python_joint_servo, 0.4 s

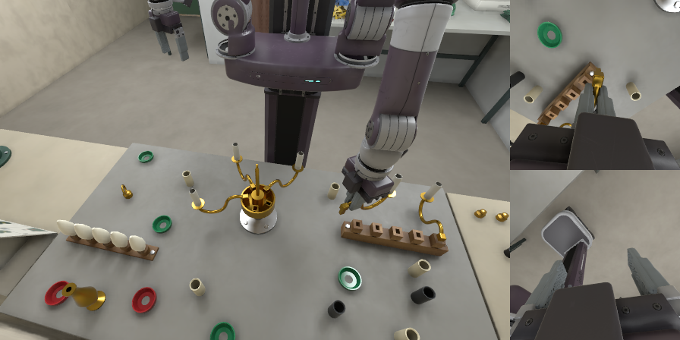R joints 88 -15 30 129 0 36 -60, 68 -406 325, 0 1 -100, -46 -89 -1, 94. L joints 2 36 27 89 -1 27 -59, 471 206 174, 1 1 -100, -85 -53 -1, 9. Torso joints 824. Base. Camera 825 47 670, -63 -15 -76, -21 98 -3
right.servo_j([1.533, -0.265, 0.526, 2.258, -0.006, 0.631, -1.052])
right.gripper.move(0.094)
left.servo_j([0.039, 0.629, 0.471, 1.555, -0.017, 0.477, -1.031])
left.gripper.move(0.009)
torso.move(0.824)
base.move(0.000, 0.000, 0.000)

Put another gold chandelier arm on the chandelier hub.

right.servo_j([1.534, -0.264, 0.526, 2.257, -0.004, 0.632, -1.054])
left.servo_j([-0.225, 0.697, 0.411, 1.445, 0.000, 0.591, -1.374])
left.gripper.move(0.000)
